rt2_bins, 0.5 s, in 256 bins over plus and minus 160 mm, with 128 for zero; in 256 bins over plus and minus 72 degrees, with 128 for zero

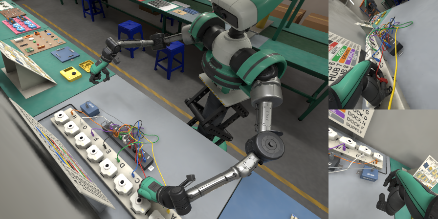R 637 -251 144, 0 0 -100, 100 8 0, 11, tips 17 28 106, 17 66 107, 7 44 74, -10 40 66, -21 39 60. L 587 363 35, 20 -2 -98, -38 92 -10, 2, tips 17 -34 105, 18 -58 108, 6 -45 62, -10 -42 56, -22 -42 51. Base. Camera 658 577 796, -31 -59 -74, -91 40 6

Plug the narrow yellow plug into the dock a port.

0 128 128 128 128 128 128 224 128 128 128 128 128 128 128 128 128 128 128 128 128 128 128 127 128 128 128 128 128 254 128 128 128 128 128 128 128 128 128 128 128 128 128 128 128 128 128 128
